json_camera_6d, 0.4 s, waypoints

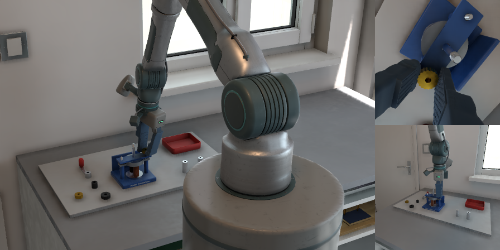R -134 70 1883, -12 85 51, -71 -43 55, 22. Base. Camera 977, 1 -90 -43
{"arm": {"position": [-0.134, 0.070, 1.883], "rotation": [-0.694, 0.299, -0.655, -0.711, -0.434, 0.554], "gripper": 0.022}, "base": [0.000, 0.000, 0.000]}

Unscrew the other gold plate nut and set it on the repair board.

{"arm": {"position": [-0.137, 0.074, 1.875], "rotation": [0.101, 0.428, -0.898, -0.984, -0.093, -0.155], "gripper": 0.013}, "base": [0.000, 0.000, 0.000]}
